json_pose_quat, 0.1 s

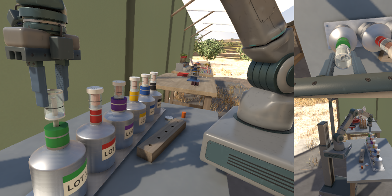R 381 500 242, 1 0 -100, 33 -94 0, 34. Base. Camera 49 613 338, 61 -75 -27, -76 -64 6
{"arm": {"position": [0.381, 0.500, 0.242], "rotation": [0.001, 0.986, 0.168, 0.003], "gripper": 0.034}, "base": [0.000, 0.000, 0.000]}

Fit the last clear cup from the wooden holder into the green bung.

{"arm": {"position": [0.381, 0.500, 0.224], "rotation": [0.000, 0.986, 0.168, 0.004], "gripper": 0.032}}
